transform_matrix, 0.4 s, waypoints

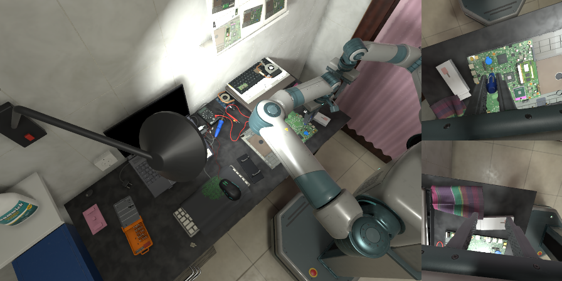R 497 -347 148, 0 0 -100, -100 1 0, 60. L 471 -159 115, 0 1 -100, 16 99 1, 19. Base. Camera 252 577 1131, 39 -27 -88, -65 -76 -5
right matrix: -0.011 -1.000 -0.002 0.497 -1.000 0.011 -0.001 -0.347 0.001 0.002 -1.000 0.148; gripper: 0.060
left matrix: -0.987 0.163 0.001 0.471 0.163 0.987 0.006 -0.159 0.000 0.006 -1.000 0.115; gripper: 0.019
base: 0.000 0.000 0.000

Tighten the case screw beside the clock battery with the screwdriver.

right matrix: -0.011 -1.000 -0.002 0.497 -1.000 0.011 -0.001 -0.347 0.001 0.002 -1.000 0.147
left matrix: -0.372 0.928 -0.006 0.473 0.928 0.372 0.005 -0.156 0.007 -0.004 -1.000 0.113; gripper: 0.000
